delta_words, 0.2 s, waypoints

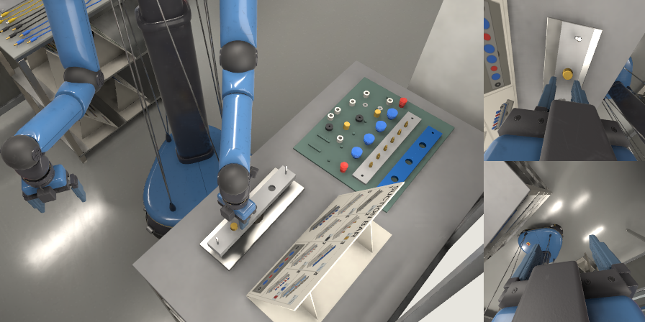R -500 974 516, 0 100 0, -96 0 -27, 94. L -54 1110 518, 0 100 0, -75 0 67, 32. Base. Camera 1207, -3 84 54, 100 4 0

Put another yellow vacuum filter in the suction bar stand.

R right 1 L right 17 up 2 away 10 B500500500
